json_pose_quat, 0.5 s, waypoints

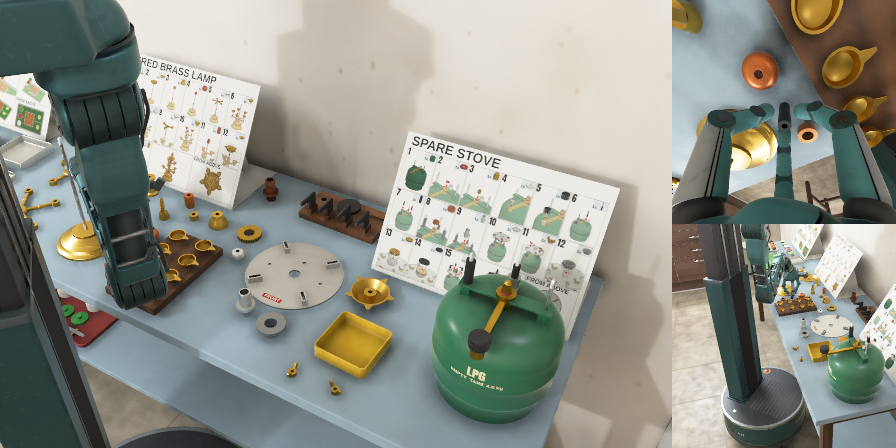R 60 349 38, 0 0 -100, -40 -92 0, 28, tips 0 -22 152, 19 11 152, -19 11 152. Base. Camera 113 -849 928, 27 75 -61, 94 -34 0
{"arm": {"position": [0.060, 0.349, 0.038], "rotation": [0.001, -0.979, 0.205, 0.001], "gripper": 0.028, "thumb": [0.000, -0.022, 0.152], "index": [0.019, 0.011, 0.152], "middle": [-0.019, 0.011, 0.152]}, "base": [0.000, 0.000, 0.000]}

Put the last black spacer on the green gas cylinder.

{"arm": {"gripper": 0.017, "thumb": [0.000, -0.016, 0.152], "index": [0.014, 0.008, 0.152], "middle": [-0.014, 0.008, 0.153]}}
